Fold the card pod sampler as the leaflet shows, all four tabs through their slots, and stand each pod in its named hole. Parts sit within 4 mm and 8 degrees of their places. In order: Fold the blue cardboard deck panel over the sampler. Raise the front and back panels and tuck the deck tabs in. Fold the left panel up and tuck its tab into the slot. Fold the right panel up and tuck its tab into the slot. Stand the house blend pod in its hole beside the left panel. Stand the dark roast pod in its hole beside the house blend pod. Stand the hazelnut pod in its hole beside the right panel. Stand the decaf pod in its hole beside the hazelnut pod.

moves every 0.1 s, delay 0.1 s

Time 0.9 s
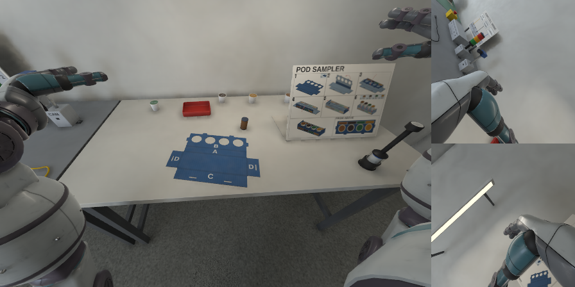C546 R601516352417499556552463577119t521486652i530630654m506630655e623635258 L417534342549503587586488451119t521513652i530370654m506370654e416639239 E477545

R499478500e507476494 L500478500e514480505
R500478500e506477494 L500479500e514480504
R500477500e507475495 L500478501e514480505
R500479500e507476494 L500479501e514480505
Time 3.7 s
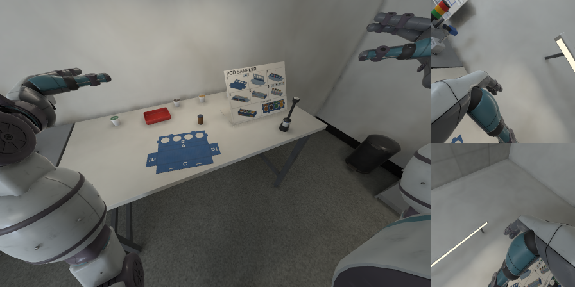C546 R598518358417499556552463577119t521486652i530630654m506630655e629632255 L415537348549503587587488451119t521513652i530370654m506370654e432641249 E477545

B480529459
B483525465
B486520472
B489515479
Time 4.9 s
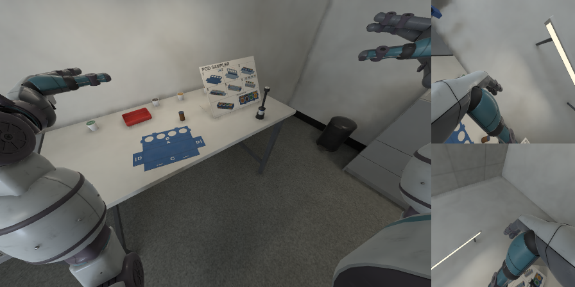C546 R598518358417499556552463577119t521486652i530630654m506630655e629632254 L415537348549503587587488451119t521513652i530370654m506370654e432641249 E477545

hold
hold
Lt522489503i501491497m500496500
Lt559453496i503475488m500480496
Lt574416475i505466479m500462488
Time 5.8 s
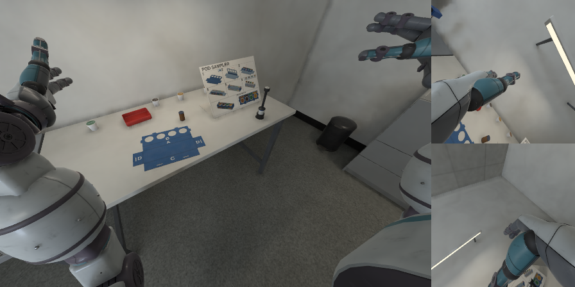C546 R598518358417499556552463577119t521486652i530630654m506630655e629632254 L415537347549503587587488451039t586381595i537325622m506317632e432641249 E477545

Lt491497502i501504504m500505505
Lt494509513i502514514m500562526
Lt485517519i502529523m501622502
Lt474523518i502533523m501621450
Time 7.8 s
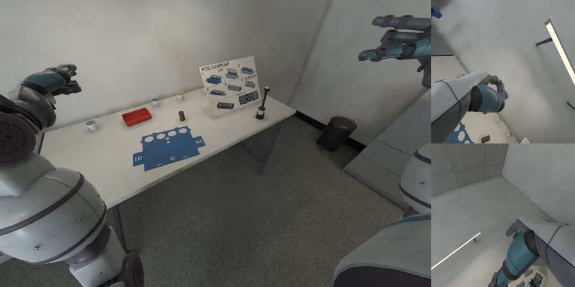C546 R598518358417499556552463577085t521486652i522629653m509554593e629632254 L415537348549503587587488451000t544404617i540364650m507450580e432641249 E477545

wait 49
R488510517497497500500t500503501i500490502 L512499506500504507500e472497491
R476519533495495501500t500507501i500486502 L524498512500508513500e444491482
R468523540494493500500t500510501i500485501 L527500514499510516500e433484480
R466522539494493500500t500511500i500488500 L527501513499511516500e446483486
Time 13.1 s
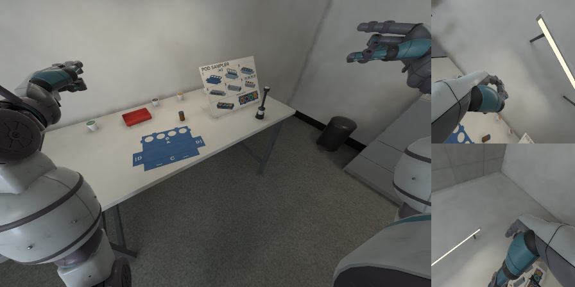C546 R592523366414501552549467581074t522491653i522618655m509554593e629630258 L422537351554510583584499446000t544404617i540364650m507450580e414637243 E477545

R465522536494494499500t500510500i500489500 L529503512500511516500e464485493
R464521534494494499500t500510500i500489496 L530504511501511515500e476488498
R461520532495494498500t500511500i501489490 L529506511500511515500
R459520530495494497500t500510499i502490485 L527507510500511516500
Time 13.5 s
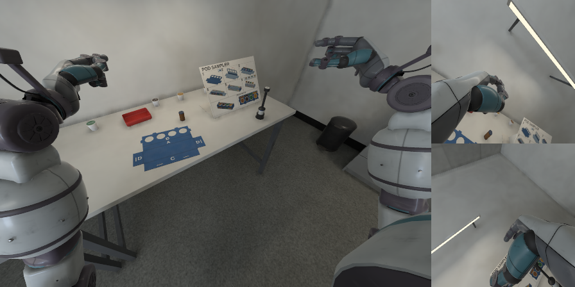C546 R578531379410506543541473587057t522502653i522605654m509554593e629628264 L433539355561522576575515435000t544404617i540364650m507450580e404633242 E477545

R457519528495493497500t500510494i502491485 L526509509501511516500
R456519526495493497500t502511486i502491491 L526512508501511516500
R455518524495494496500t502511482i501491496e495491527 L526513508500511516500
R454518522495494495500t501509486i501491499 L525515507500511516500
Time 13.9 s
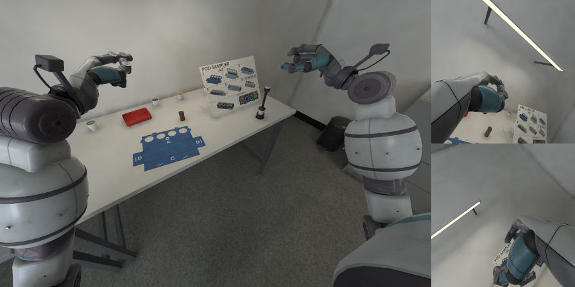C546 R558541392406513532529479593033t523519644i525590636m509554593e629623276 L446544359565539565556533424000t544404617i540364650m507450580e395626243 E477545

R452518521496494495500t501508493 L524517506501511515500
R452517519496494495500t500509498 L523520506501511515500
R451517516496494494500t500508499 L521522505500511515500
R451517515496494493500t500506499 L520523504500512515500
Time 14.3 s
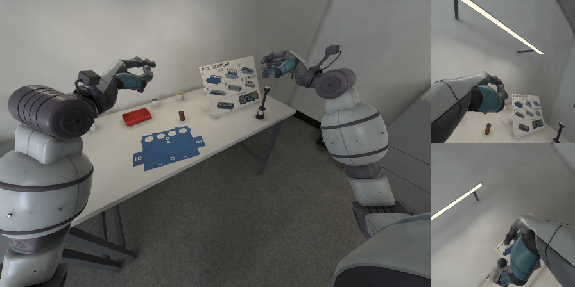C546 R537549399405522522518483597018t524530634i526582635m509554593e626618288 L456552361564553555536544417000t544404617i540364650m507450580e389621243 E477545

R450518513497493493500t500502500 L518526503500512516500
R450518512497493493500t500502500 L516527503501512515500
R449518510497494492500t500499499i500497499m500500499e476495529 L514530502501512515500
R449518508498494491500t500499500i500499500 L512532502500512515500
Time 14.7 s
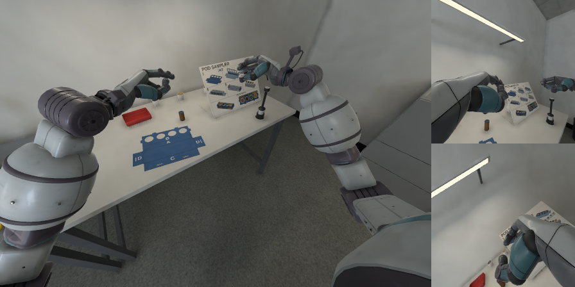C546 R516557404406533511507486599013t524534633i526582635m509554593e619615300 L463563362559567546511549414000t544404617i540364650m507450580e383616243 E477545

R448519506498494491500t501500500i500499500 L509534501500512515500
R449519504498494491500t500501501i500501501 L507536500500512515500
R450521503499494490500i500501500m500500501 L504539498500512514500
R450522502499494489500 L501541498500512514500
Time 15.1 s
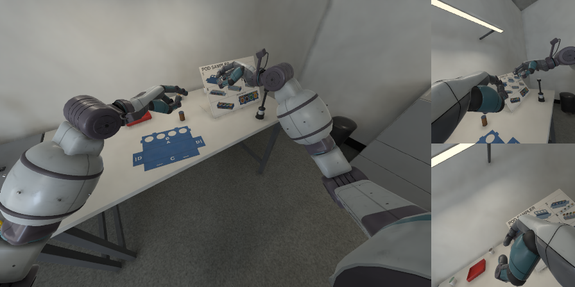C546 R495566406411545501496489599013t524534633i526581635m509554592e607613311 L466579362549579537485549414000t544404617i540364650m507450580e378612241 E477545

R450523500499494488500 L496545497500513514500
R451524500500494487500 L492547496500513514500
R452526498501494486500 L487549494500512514500
R453528497501494485500 L483550493500511513500
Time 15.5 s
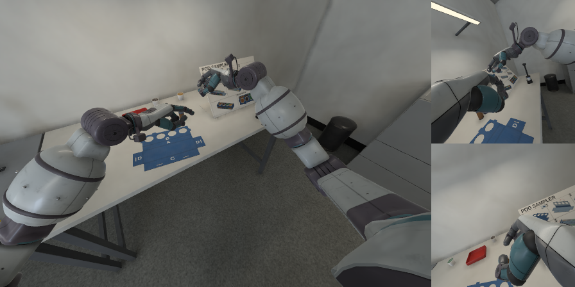C546 R475577406420560493485491598013t524534634i526582635m509554593e594610321 L464598360538588529460544419000t544404617i540364650m507450580e373609237 E477545

R455530497501494484500 L479548492500510512500
R457532497502494483500 L477545491499510511500e487492485
R463533497503495482500 L479536492499507509500e489492488
R468533498504495482500 L483526494499505506500
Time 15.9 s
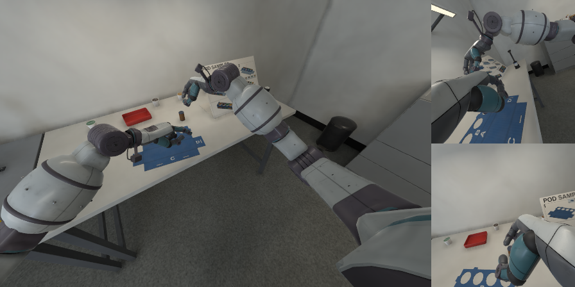C546 R458589404435575489475493597013t524534634i526582635m509554593e584607327 L456616357527593525444536426000t544404617i540364650m507450580e369607232 E477545

R474532500504496482500 L485521494499504504500
R480532502504497482500 L486519495500504504500
R485530503505497482500 L491513497500502503500
R490529505506497482500
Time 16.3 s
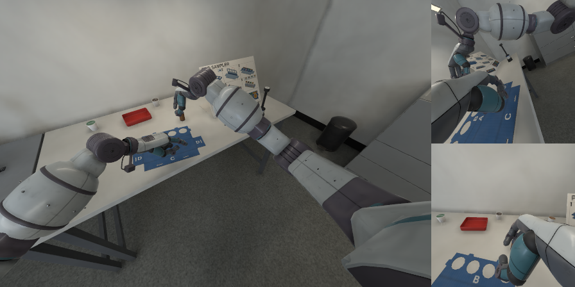C546 R447605405461591490467496594013t524534634i526582635m509554593e570602333 L448627354521595523436531430000t544404617i540364650m507450580e366606227 E477545

R495527508506498482500
R500527510506498482500
R504524512507498482500
R506520513507499483500e491488508
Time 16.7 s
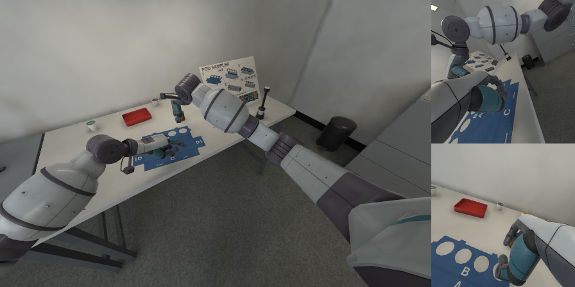C546 R447617408486599498462497593013t524534634i526582635m509554593e563599336 L448628354521595523436531430000t544404617i540364650m507450580e366606227 E477545

R505511509505500489500
hold
R501500500
hold
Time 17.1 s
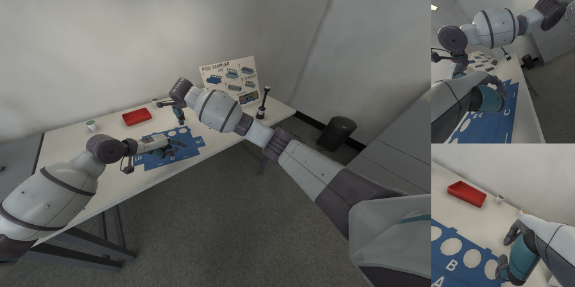C546 R449621412499600503462496592013t524534634i526582635m509554593e562596337 L448627354521595523436531430000t544404617i540364650m507450580e366606227 E477545

R497502499 L498500499
R481507494 L486503492500501500500
R466512488 L474506485
R465517486 L470511485501501500500
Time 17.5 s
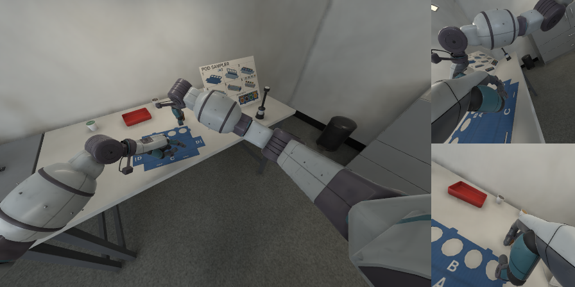C546 R444623410499600503462497592013t524534634i526582635m509554593e556597336 L444628352521595523435531430000t544404617i540364650m507450580e363604222 E477545

R476520490 L475515489
R490521496500500500500 L487516495
R498518499 L497515499
R501515501e503503498 L501515500
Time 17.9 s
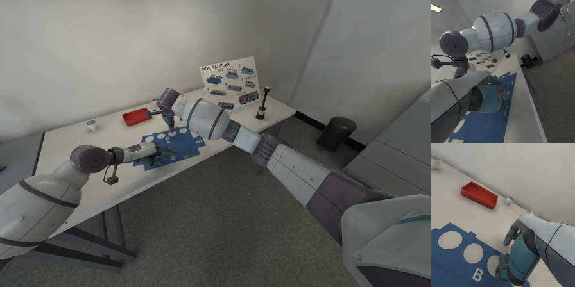C546 R436631407499600503462497592013t524534634i526582635m509554593e551601335 L436634348521595523435532431000t544404617i540364650m507450580e362605217 E477545

R500512500 L500514500
R500508500 L499515500
R500506499 L499516499
L500514499i499503501
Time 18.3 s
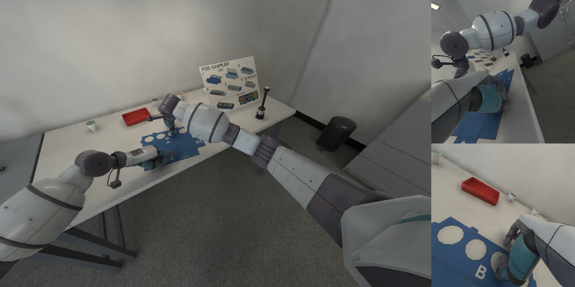C546 R436635407499600503461497592013t524535633i526582635m509554593e552602334 L436639349522594524435533431000t544404617i541360648m507450580e363607215 E477545

L501511501498500502500i499506502
Rt501501500i500499500 Li499507503
Rt500504500i500495500 Li499508503
hold
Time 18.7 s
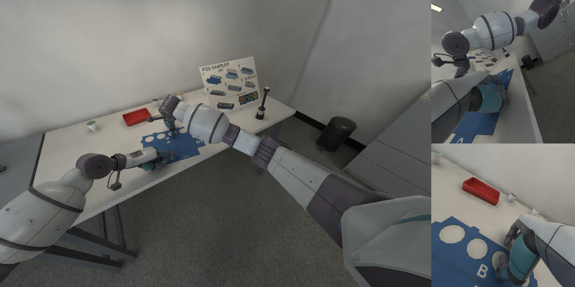C546 R436636407499600503461496592012t524536633i526581635m509554593e552602335 L436639349523594525436534432000t544403616i540358647m507450580e363608215 E477545

R500503502i500496500 Li499509504
Rt500502500i500496500 Lt500502502
Ri500496500
Rt500502501i500496501 Li499511504
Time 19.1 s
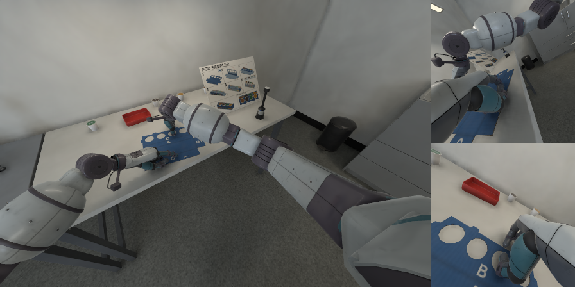C546 R436636407499600503461496592005t524540633i527575635m509554593e552602335 L436639349524594525436535432000t544404616i540359647m507450580e363608215 E477545

Rt500503501i500496501 Li499512505
Rt500504500i500501500 Li499513505
Rt500504500 Li499514505
Rt500504500 Li499515505
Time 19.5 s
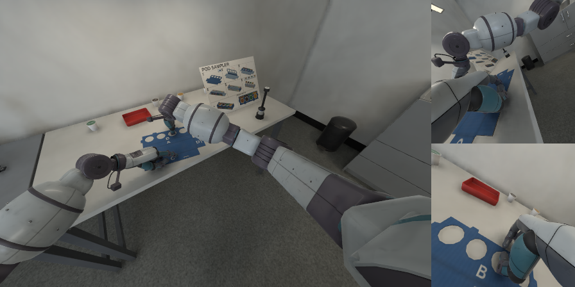C546 R436636407499600503461496592001t524543633i527574635m509554593e552602334 L436639349524594526436535432000t545404617i540360648m507450580e363608215 E477545

Rt500504500 Lt499501502
L500511500i499515505
Rt500503500 Lt499501501i499516505
Rt500499500
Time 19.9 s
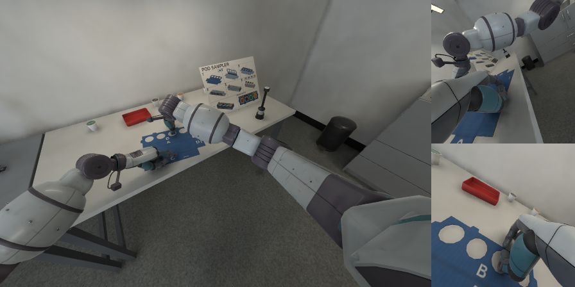C546 R436636407499600503461496592000t524547633i527575635m509554593e552602334 L436639349524594526436535432000t544405618i540361648m507450580e363608215 E477545

Rt500501499i500498500m500500499 Li498517505
Rt501503498i501496499m500500496
Rt501505497i501494498 Li498517506
Rm500500496 Li498517506
Rt501506497m500500496 Li499518506
Rt500506497m500500496
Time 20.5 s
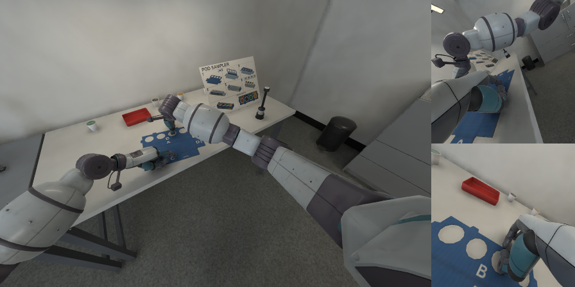C546 R436636407499600503461496592000t525547633i527574635m509554589e552602334 L437639349524594526436535432000t544405618i540362649m507450580e363608215 E477545

Rm500500496 Lt501500500i498519505
Rm500500496
R500501501501500500500
R501493500507500503500m500500496 Li498519506
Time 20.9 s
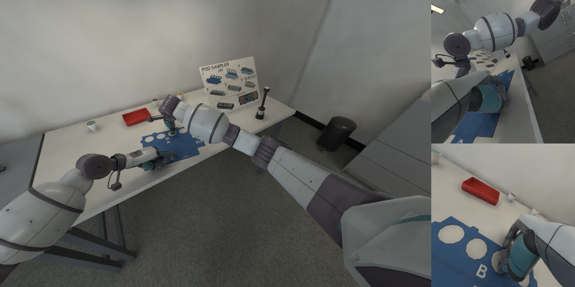C546 R436636407499600504462496592000t525547633i527574635m509554583e552602334 L437639349524593526436536432000t545405618i540362649m507450580e363608215 E477545

R502483498513500505500
R503478496517500506500 Lt499500500i498520506
R502478495517500507500i501494497m500501498
R503480494517500507500 Li497521506
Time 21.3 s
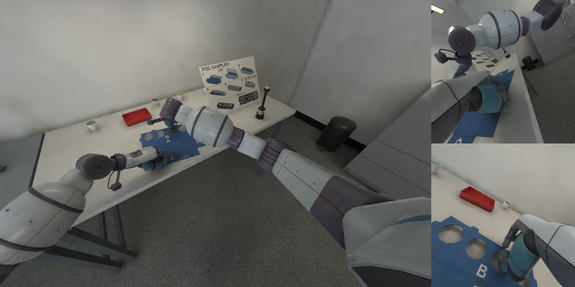C546 R436628406491597523463476590000t525547633i527574635m509554580e560606332 L437639349524593526436536432000t544405617i541362649m507450580e363608215 E477545

R503479494517500507500e521509493
R504478492518500507500e520508492
R504476490518500507500 Li497522506
R505476488517499507500
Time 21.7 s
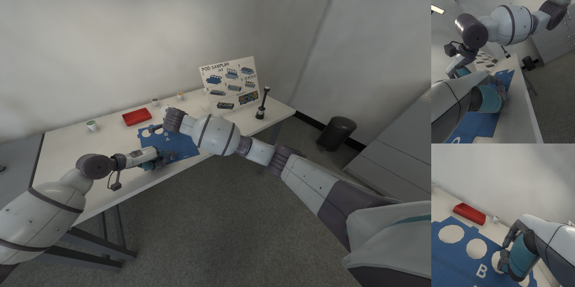C546 R437618404481587546467451580000t525547633i527574635m509555579e568610328 L437639349524593526436536432000t544405617i541363649m507450580e363608215 E477545

R506476486517499507500
R507476484517500507500 Li497522506
R507477482518500507500e515512488
R508479481518500507500e515512487
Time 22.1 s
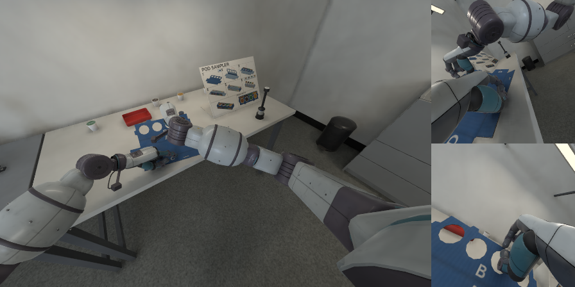C546 R440607398473571565473429565000t525547633i527574635m509555579e574615323 L437639349525593526436536432000t544405617i540363649m507450580e363608215 E477545

R508481480518500507500e514513485
R509482478517500507500e513514483 Li497523506
R509484477517500507500e513514483
R509486476518500507500e512514483
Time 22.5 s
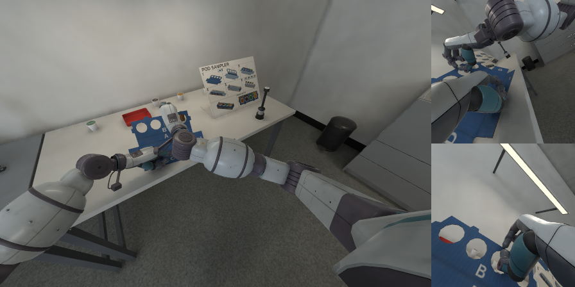C546 R443598389466549580481413546000t525547633i527574635m509555579e580621317 L437639349525593526436536432000t544405617i540363649m507450580e363608215 E477545

R510488475518500507500e512514483
R510490475518500507500e512512484
R509493478515500506500e510509487
R501500497504500502500e501503496
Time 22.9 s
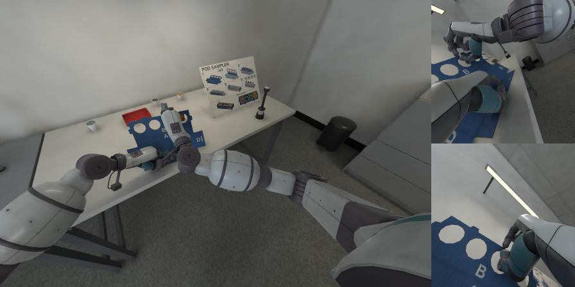C546 R448591379462524589490403522000t525547633i527574635m509555579e585625310 L437639349525593526436536432000t544405617i540363649m507450580e363608215 E477545

R493507517491500497500 Li497523506
R489511527484501493500 L499511500
R489512526482500492500t500504498i501495498e488488516 L499510500
R490513524482500492500t500501499i500498499e489485518 L499509500
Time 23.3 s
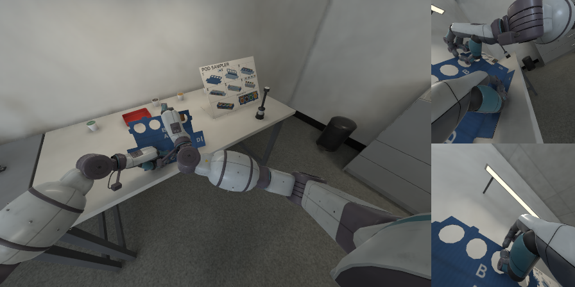C546 R445594385465537586486407534000t525547633i527574635m509555579e581623314 L437639349524593526436536432000t544405617i540364650m507450580e363608215 E477545

R491513522482500493500t500499500i500501500e488485518 L499509500
R492510518482500493500e488485518 L499508500
R493505514482500493500t500498500i500502500e488483519 L499508500
R494504511482500492500t500495500i500503500m500499504 L500507500i498520505
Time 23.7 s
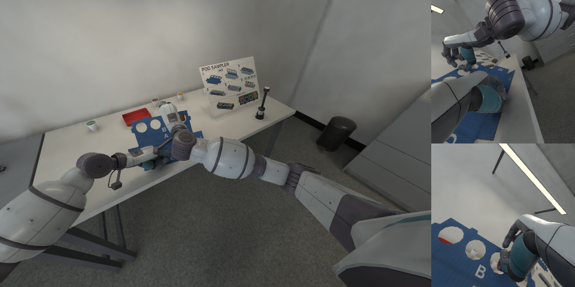C546 R442599392469560574477420555000t525546633i527575635m509555579e576617321 L437638349524594526436535432000t544405617i540366650m507450580e363608216 E477545

R495506510482500492500t500491500i499506500m500499508 L500506500i498519505
R496508510482500493500t500489501i499509500m500498509 L499506500i498517504
R496508510482500493500t499488501i498511500m500500508 L499506501
R496509511482500493500t499488501i498511500m500500506e486482515 L500505501i498515504
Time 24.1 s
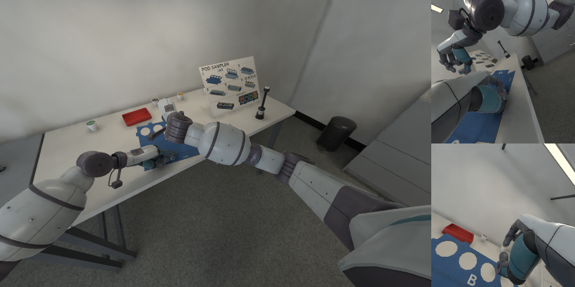C546 R441603395477579556469439573011t525537633i526582635m509554587e570611327 L437637349523594525436534432000t544405617i540369651m507450580e363607217 E477545

R497511512482500493500t500490501i499508500e486482515 Li498514503
R500512514483500493500t500494500m500500502e487484513 Li498512503
R502513515483500493500i500501500e487486511 L499506499
R503512515483500493500t500499499m500500501e486485510 Li498510503
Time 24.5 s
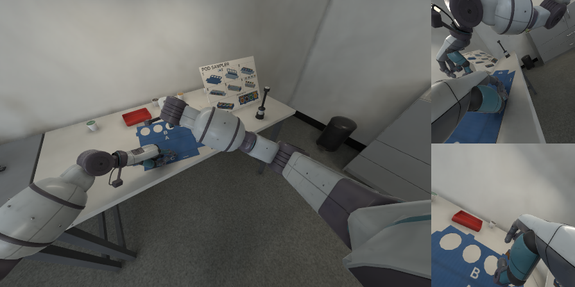C546 R440607399485592537465460584027t524526634i525592635m509554592e566605332 L438637350523594525435534432000t544405617i540370652m507450580e363607217 E477545

R503514514482500493500e485486510 Li498509502
R503514514483500493500e483486509 Li498508502
R503515514483500493500e482487508
R503515513483500493500e481486508 Li499506502
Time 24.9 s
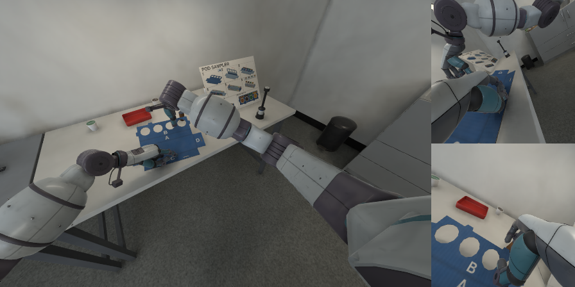C546 R442614404496599510461489592027t524525633i525592635m509554593e557598337 L438637350523594525435533432000t544405617i539369651m507450580e363607217 E477545

R503516512483500493500 L499506500i499505502
R501516511483500493500 Li499504501
R500515507485500494500
R503513493491500496500 Li499504501
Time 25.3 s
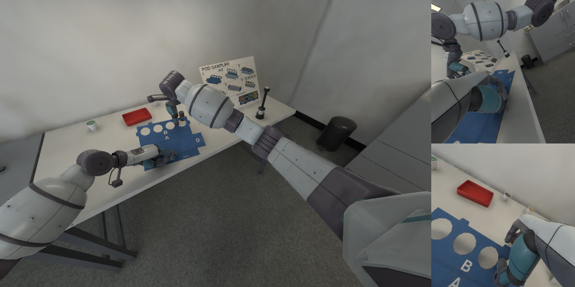C546 R444620408505599488462513591027t524525633i525592635m509554593e550594339 L438637350522594525435533432000t544405617i540368651m507450580e363607217 E477545

R508508480 L500503500i499503501
R508504482 L500495500i499503501
R504501493 L499486501498499502500i499502501e495490506
R501506500499500500500 L493479504498495502500
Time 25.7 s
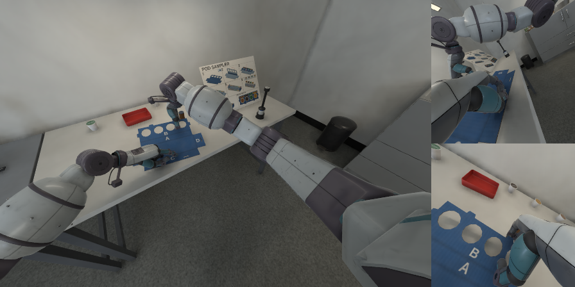C546 R446623402509598481462521590027t524525633i525592635m509554593e551595338 L437636349522595524435532431000t544405617i539369651m507450580e362605218 E477545

R499512502 L486479507498490502500i501496499
R499514502 L484486512498488502500i501495498
R499513502 L484491519498488502500
R499514502 L484496523498488501500
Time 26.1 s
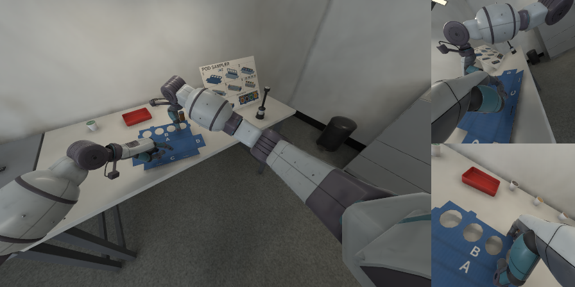C546 R446628402509598480462522590027t524525633i525592635m509554593e551597337 L432629353516596524444529422000t544405617i540365650m507450580e361603221 E477545

R500514502 L484499523498488501500
R500509501 L484503523499488502500
L486505521499489502500
L491505512499493501500
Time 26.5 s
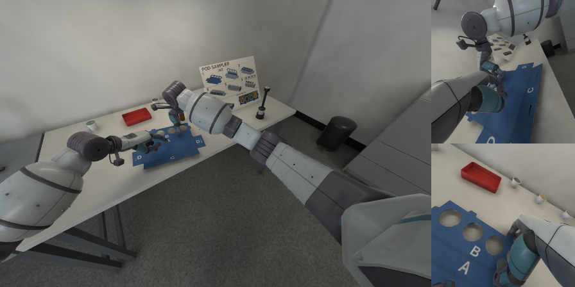C546 R446632403509598480462522590027t524525633i525592635m509554593e551598336 L425629363511597523458525413000t544405617i540364650m507450580e364604226 E477545

L497502504
hold
hold
R500501500 L500510500
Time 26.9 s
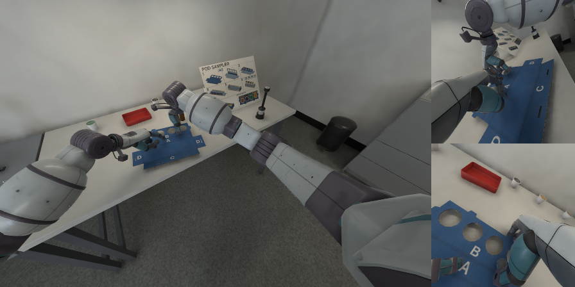C546 R446632403509598480462522590027t524525633i525592635m509554593e551599336 L423629365510597523462525411000t544405617i540364650m507450580e365604227 E477545

R501501500500501500500 L499519501499501500500
L499521500
L499516500500501500500
R501500500 L500516500
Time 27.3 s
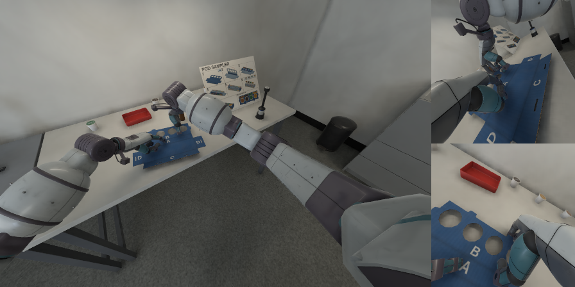C546 R446632403509598480463522590027t524525633i525592635m509554593e551599336 L423636365510597522461524411000t544405617i540363649m507450580e366606226 E477545

R501499500499500500500 L500517500
R501490498i500499499 L501516500
R502481496e504492505 L501514500
R504476490i500498499e508492505 Li499504502
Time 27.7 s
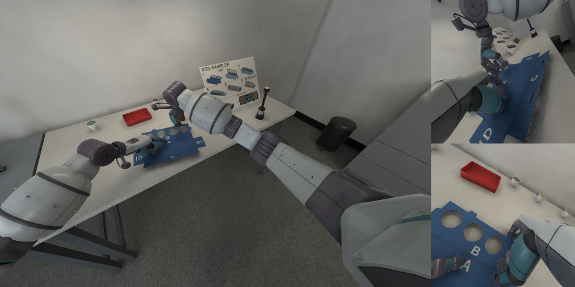C546 R447629402509597479463523590028t524525633i524593636m509554593e551597337 L423638366512596525461528412000t544405617i541359647m507450580e366608224 E477545

R506477486i500498499 Li499505503
R507479483500500500500i500497499
R507484482m499501500 Li500508504
R506489483 Li500510504
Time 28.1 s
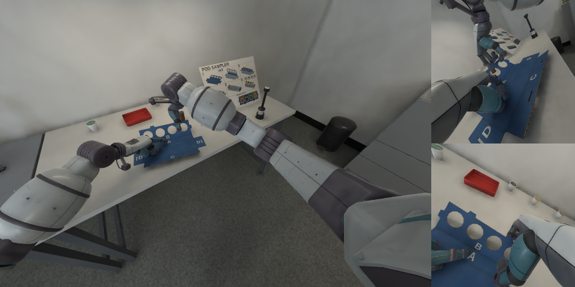C546 R450620396508598480463522590028t524525633i524594636m509554593e556597338 L423638366512596526461529413000t544405617i540357647m507450580e366608224 E477545

R504493488i501495498 L501510501i500511505
R499500500m500501501 L501509501i499512505
R494508513m500500501 L501508502i499513505
R491513521 L501507502i500512505
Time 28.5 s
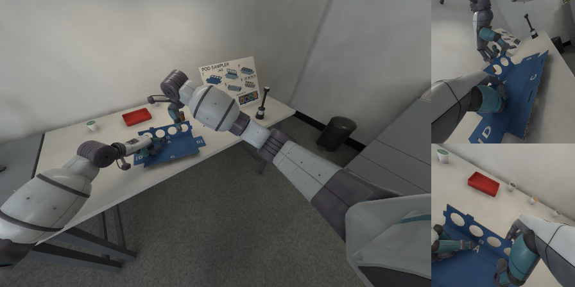C546 R450618393508597479463522590027t524525633i525590634m508555593e556597338 L423638366512596526461529412000t544405617i540359648m507450580e366608224 E477545

R491514523 L501507502i500513505
R491512523 L501506502i499513504
R490506522i500501501m501499499 L501506501i499511504
R492498520 L501505501i499512504
